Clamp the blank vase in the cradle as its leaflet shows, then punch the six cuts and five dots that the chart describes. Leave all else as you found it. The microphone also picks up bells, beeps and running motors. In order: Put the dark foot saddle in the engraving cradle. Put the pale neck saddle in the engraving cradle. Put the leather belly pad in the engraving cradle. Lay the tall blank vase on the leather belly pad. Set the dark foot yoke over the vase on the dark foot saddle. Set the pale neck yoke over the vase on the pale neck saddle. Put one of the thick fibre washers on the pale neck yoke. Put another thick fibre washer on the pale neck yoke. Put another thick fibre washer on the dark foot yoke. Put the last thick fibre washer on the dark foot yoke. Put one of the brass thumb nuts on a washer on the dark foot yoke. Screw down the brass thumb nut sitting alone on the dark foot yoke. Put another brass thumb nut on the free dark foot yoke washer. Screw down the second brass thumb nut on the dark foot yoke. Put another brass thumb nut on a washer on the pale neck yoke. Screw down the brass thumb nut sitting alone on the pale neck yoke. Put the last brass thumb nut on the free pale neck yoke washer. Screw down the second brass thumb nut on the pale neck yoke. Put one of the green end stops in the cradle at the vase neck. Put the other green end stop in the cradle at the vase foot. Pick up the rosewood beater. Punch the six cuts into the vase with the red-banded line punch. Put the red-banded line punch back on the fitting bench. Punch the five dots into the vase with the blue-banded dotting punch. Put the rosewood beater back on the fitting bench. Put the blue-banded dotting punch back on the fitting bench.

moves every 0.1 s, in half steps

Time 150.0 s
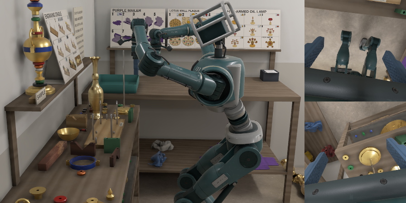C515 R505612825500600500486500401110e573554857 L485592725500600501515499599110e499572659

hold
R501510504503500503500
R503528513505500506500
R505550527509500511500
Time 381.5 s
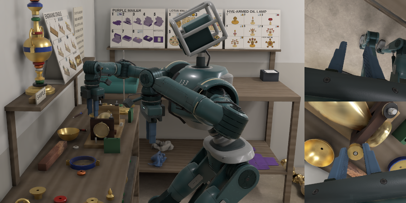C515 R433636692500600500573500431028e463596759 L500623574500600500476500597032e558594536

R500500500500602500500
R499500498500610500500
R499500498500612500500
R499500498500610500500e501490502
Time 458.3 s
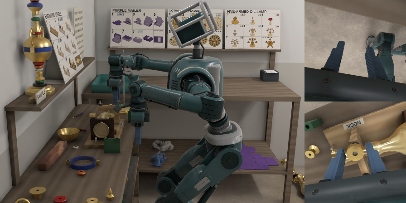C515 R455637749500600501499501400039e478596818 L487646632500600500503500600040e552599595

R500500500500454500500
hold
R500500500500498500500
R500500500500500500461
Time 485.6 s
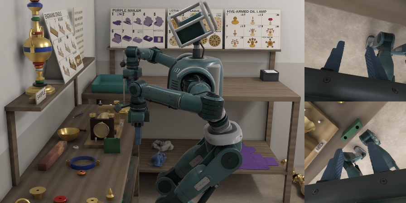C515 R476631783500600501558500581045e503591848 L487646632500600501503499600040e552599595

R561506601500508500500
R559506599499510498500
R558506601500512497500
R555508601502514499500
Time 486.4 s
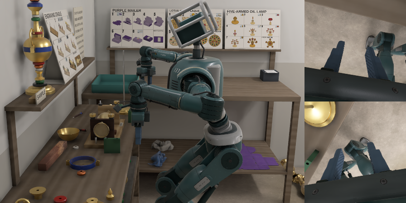C515 R491637826500600499570501571045e552600865 L487646632500600501503499600040e552600595

R452540591
R438544585
R427548581
R426548577501502502500
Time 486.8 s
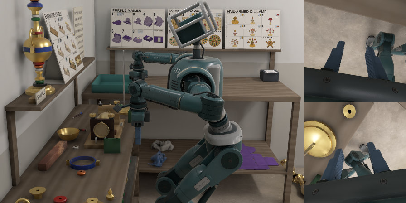C515 R479646844501600500572500570045e551600865 L487646632500600500503500600040e552600595

R433540566
R445532553
R460524537
R473516523
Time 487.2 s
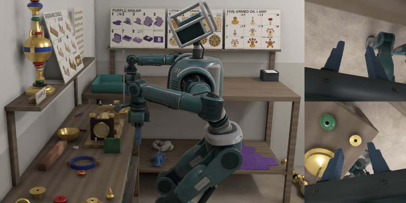C515 R469652854500600500572500569045e543600865 L487646632500600500503500600040e552600595

R485508510
hold
hold
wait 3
R497502500
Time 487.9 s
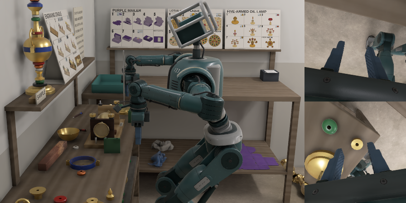C515 R468653855500600500572500569045e542601865 L487646632500600500503500600040e552600595

hold
hold
hold
R508514493
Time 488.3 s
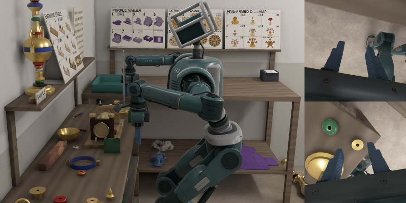C515 R467653854500600500572500569045e542601864 L487646632500600500503500600040e552600595

R514532488
R518546487
R516552488
R510552494500502500500
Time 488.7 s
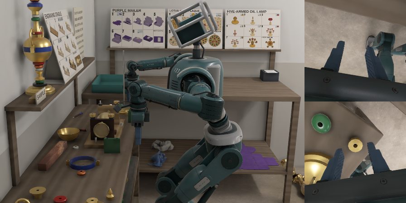C515 R471663852500600500572500569045e544601865 L487646632500600500503500600040e552600595

R505548496
R502538499
R500528500
R500514500
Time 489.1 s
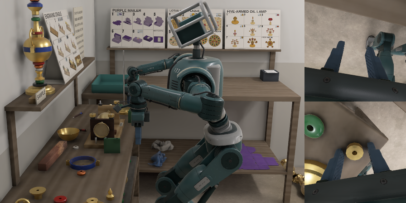C515 R471670852500600500573500569044e544602865 L487646632500600500503500600040e552600595

R500504500
hold
R500502500500500500460
R500502500500500500460
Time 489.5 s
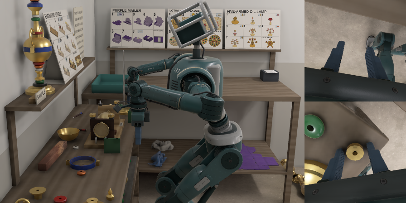C515 R471670851500600500573500569038e544602865 L487646632500600500503500600040e552600595

R501502502502500499460
R501502502502500499467
hold
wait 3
R501484502
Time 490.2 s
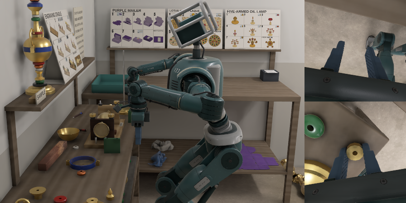C515 R471670852500600500573500569028e544602865 L487646632500600500503500600040e552600595

R500464503
R498444501
R498438501499498498500
R503434500499490498500
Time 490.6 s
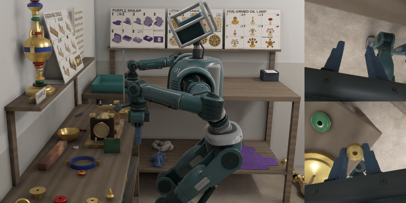C515 R471659852500600500572500570028e545601865 L487646632500600500503500600040e552600595

R507438499499480498500
R510456499500470500500
R513478500500464500500
R514490501500462500500
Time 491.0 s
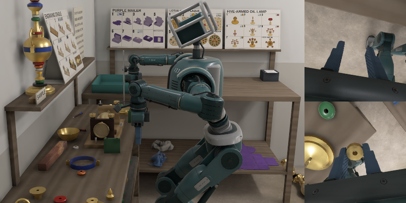C515 R473651852500600500555500584028e546600865 L487646632500600500503500600040e552600595

R516492500500462500500
R514492498500462500500
R514492498499460498500
R514490501499462498500
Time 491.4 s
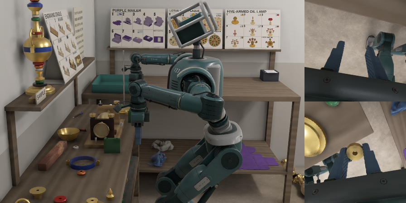C515 R476649852501600500529500596028e549600865 L487646632500600500503500600040e552600595

R514490501498462501500
R516490500498462501500
R516492500500462500500
R514492498500462500500
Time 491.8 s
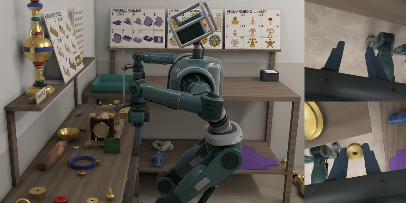C515 R479648852500600500502500600028e553600865 L487646632500600500503500600040e552600595

R514490498500460500500
R516490500499462498500e513506500 Le499500498
R514492501499462498500e511506501
R514492501500462500500e513506500 Le499500498
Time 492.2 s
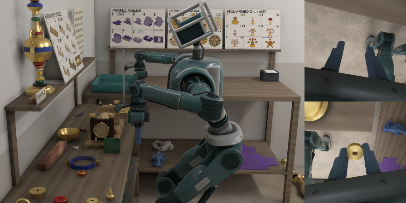C515 R482646852500600500474501596028e555600865 L487646632500600500503500600040e552600595

R516490500500462500500
R514490498500462500500
R514490498500462500500
R514490498500462500500
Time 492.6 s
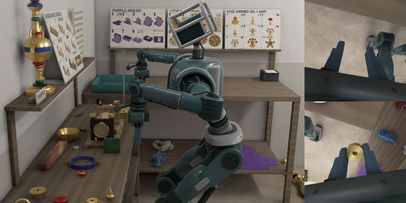C515 R486644852500600500448500585028e558600864 L487646632500600500503500600040e552600595

R516490500500460500500
R514492498499462498500
R513492494499462498500
R511490482500462500500
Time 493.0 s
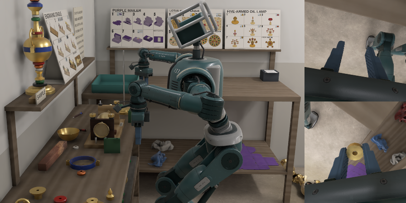C515 R488642851501600500426501568028e561600864 L487646632500600500503500600040e552600595

R509490471500462500500
R507490459500462500500
R506490452500464500500
R504492465500476500500
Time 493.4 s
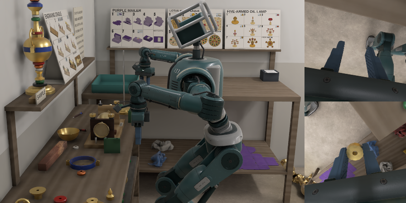C515 R490640842500600501411500546028e560600864 L487646632500600500503500600040e552600595

hold
hold
hold
hold
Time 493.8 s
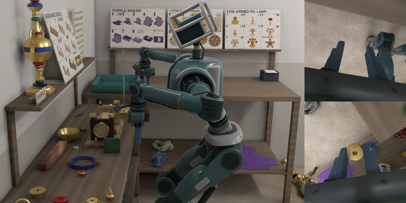C515 R490640842501600500410500545028e560600864 L487646632500600500503500600040e552600595

R501494467498486501500
R500488436498472501500
R498488428498470501500
R497492442500478500500
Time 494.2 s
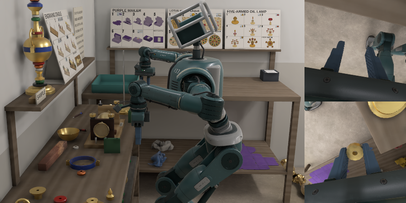C515 R490638830500600500404500529028e556600865 L487646632500600500503500600040e552600595

R499494450499482498500
R499494453500482500500
R497492439498478501500
R497490420498472501500
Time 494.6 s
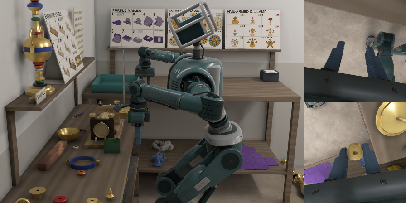C515 R490636818499600500401499514028e548600865 L487646632500600500503500600040e552600595

R497488405500468500500
R496486395500464500500
R495486390499462498500e386486474
R497486392499462498500e382480461
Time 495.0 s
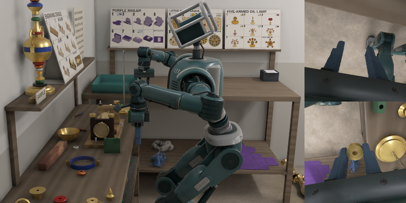C515 R489634796500600500401500488028e527598862 L487646632500600500503500600040e552600595

R498488396500464500500e388480456
R498490409498468501500e402484447
R498492428497474500500e424486452
R497494444497480500500
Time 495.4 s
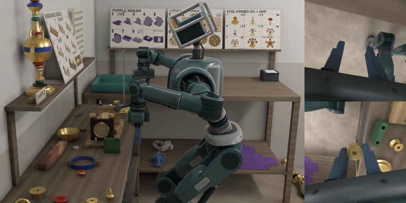C515 R489632779500600500405500467028e506594851 L487646632500600500503500600040e552600595

R495494451500482500500
R493492446500480500500
R481492432500476500500
R465490419498468501500
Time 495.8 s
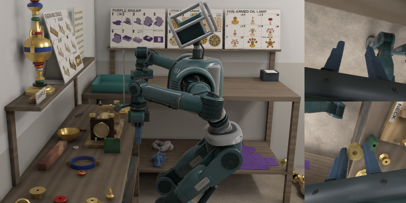C515 R486630766500600500412500452028e494592841 L487646632500600500503500600040e552600595

R442490421498466501500e439488426
R421492433500468500500e455472433
R401494456500474500500e471476451
R391496478498480501500e479492463
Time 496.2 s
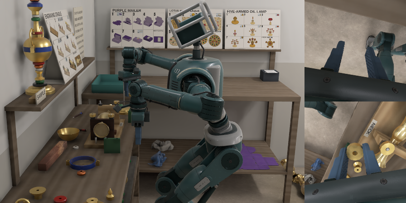C515 R469628754501600500424501435028e484588827 L487646632500600500503500600040e552600595

R387500494498484501500e482504470
R385500501498486501500
R386500506500488503500
R387500507500490503500
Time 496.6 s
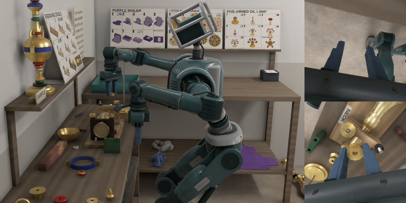C515 R446628754500600500431500428028e480589820 L487646632500600500503500600040e552600595

R403500507501490502500
R420500505500492500500
R441500506500494503500
R463500506
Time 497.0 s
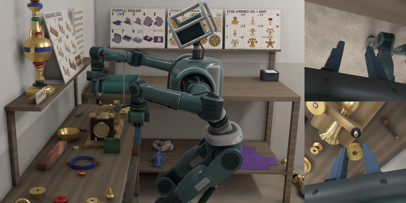C515 R431628754500600500435500424028e477589812 L487646632500600500503500600040e552600595

R480500504
R493500501500500500500
hold
hold
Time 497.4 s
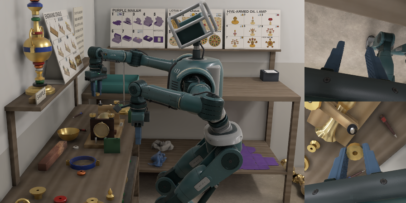C515 R430628754500600500435500424028e476589811 L487646632500600500503500600040e552600595

R512504490500498500500
R523510480
R524514479500498500500
R520516483500498497500
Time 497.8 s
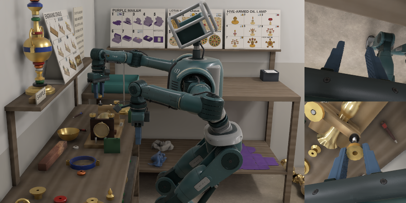C515 R433631751500600500436500423028e476590811 L487646632500600500503500600040e552600595

R512518490
R506518495
R500516500
R498512501
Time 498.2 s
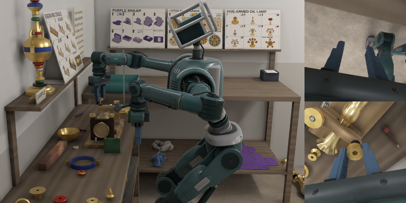C515 R434634750501600500436501423028e476592811 L487646632500600500503500600040e552600595

R500512500
R500510500
R500508500
hold
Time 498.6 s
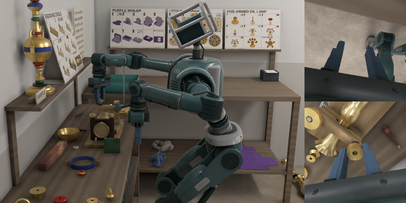C515 R434636750501600500436500423028e476593811 L487646632500600500503500600040e552600595

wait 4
R503498500
hold
hold
R503500500500518500500
R503502500500554500500
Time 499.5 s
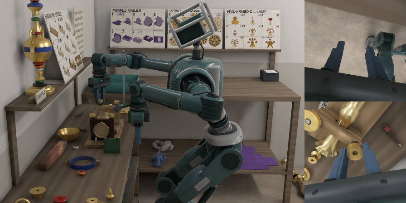C515 R434636750500600500430500429028e476593811 L487646632500600500503500600040e552600595

R504504502500580500500
R504502502502590499500
R504500502502590499500
R506502500502592499500
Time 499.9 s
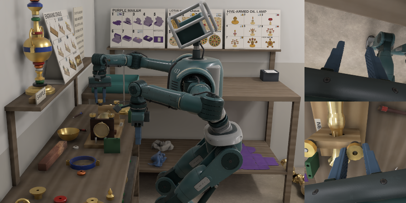C515 R434636750500600500401500484028e476593812 L487646632500600500503500600040e552600595

R506502500500592500500
R506504500500592500500
R504504499502572499500
R503504500502538499500
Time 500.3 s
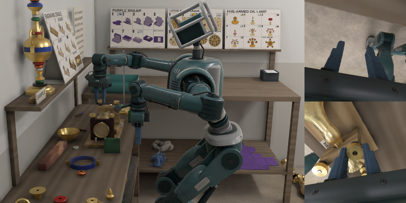C515 R435636750500600500408500539028e476592812 L487646632500600500503500600040e552600595

hold
hold
R500500500500500500500
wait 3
R500500500500500500515
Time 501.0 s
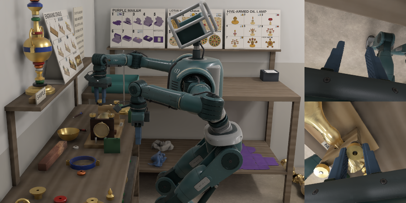C515 R435636750500600500409500540028e476592812 L487646632500600500503500600040e552600595

R500500500500500500512
hold
hold
R500500500500498500500
R501502502500464500500
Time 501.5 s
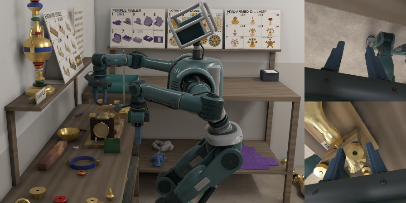C515 R435636750500600500408500538040e476592812 L487646632500600500503500600040e552600595

R501504502500422500500
R500504500500396500500
R500502500500390500500
R499500498499388498500
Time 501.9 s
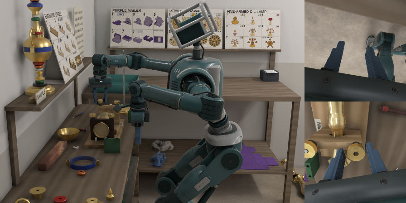C515 R435637750500600500406500466040e476593812 L487646632500600500503500600040e552600595

R499500498500388497500
R499500498500388500500
R499500498500388500500
R500500500500390500500
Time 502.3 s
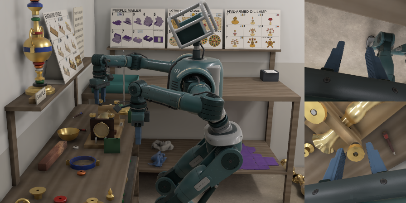C515 R435637750500600500459500409040e476594811 L487646632500600500503500600040e552600595

R499500498500390500500
R500500497500388500500
R500500497500388500500
R502500499499388498500
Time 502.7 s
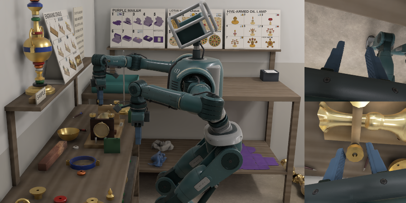C515 R435637750500600500536500407040e476595811 L487646632500600500503500600040e552600595

R500500500499392498500
R500500500500424500500
hold
R502500499500494500500
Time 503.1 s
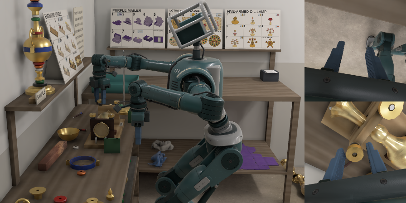C515 R435637750500600500573500431040e476595811 L487646632500600500503500600040e552600595

R500500500500500500460
hold
hold
hold
R502500499500502500500
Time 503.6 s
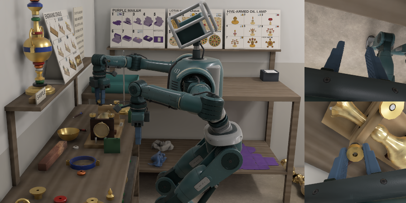C515 R434637750500600500573500431028e476595811 L487646632500600500503500600040e552600595

R502500499500536500500
R500500500500578500500
R500500500500606500500
R500500500500612500500
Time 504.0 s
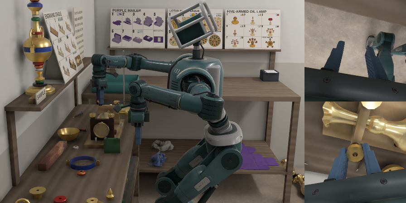C515 R434637750500600500534500406028e476595811 L487646632500600500503500600040e552600595

R501500502500610500500
R501500502500612500500
R501500502500612500500
R503500503500612500500e500488500
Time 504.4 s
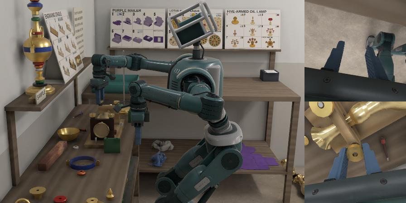C515 R434637750500600500457500410028e476595811 L487646632500600500503500600040e552600595

R503500503502612499500
R503500503502612499500
R503500503503612500500
R503500503503612500500
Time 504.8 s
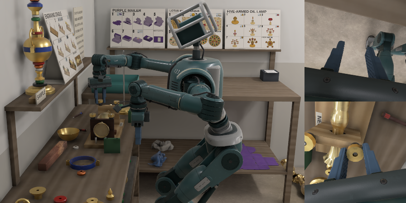C515 R435637750500600500405500468028e476593812 L487646632500600501503499600040e552600595

R503500503502612499500
R505500503500608500500
R504500502502576499500
R505500503502534499500
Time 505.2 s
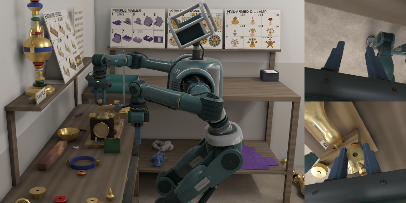C515 R435637750500600500407500537028e476593812 L487646632500600501503499600040e552600595

hold
hold
R500500500500500500500
hold
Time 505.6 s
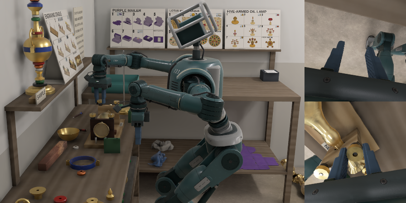C515 R435637750500600500409500541028e476593812 L487646632500600500503500600040e552600595

hold
hold
R501500502500500500514
R501500502500500500511
hold
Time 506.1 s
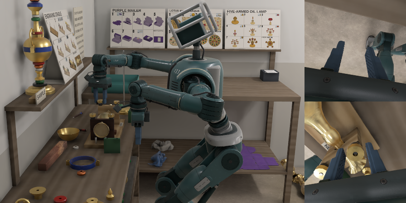C515 R435637750500600500409500541039e476593812 L487646632500600500503500600040e552600595

hold
hold
R500500500502470499500
R501500502502428499500
R501500502500400500500
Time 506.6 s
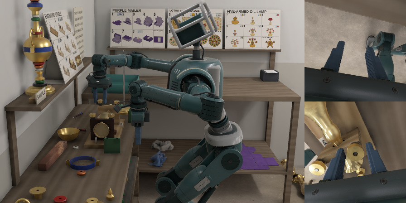C515 R435637750500600500402500519039e476593812 L487646632500600500503500600040e552600595

R501500502499390498500
R498500501499388498500
R499500498500390500500
R499500498500388500500
